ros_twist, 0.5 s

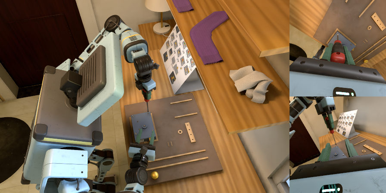R 388 -79 206, 33 94 -6, 94 -33 0, 46. L 418 128 227, 0 -1 -100, 46 -89 0, 33. Base. Camera 370 -632 1152, 3 63 -78, 99 -14 -7

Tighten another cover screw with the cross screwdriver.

right_twist: {linear: {x: 0.000, y: 0.000, z: 0.000}, angular: {x: 0.00, y: 0.00, z: 0.00}}
right_gripper: {position: 0.046}
left_twist: {linear: {x: -0.003, y: -0.003, z: -0.009}, angular: {x: 0.02, y: -0.02, z: 0.00}}
left_gripper: {position: 0.020}
cmd_vel: {linear: {x: 0.000, y: 0.000}, angular: {z: 0.000}}
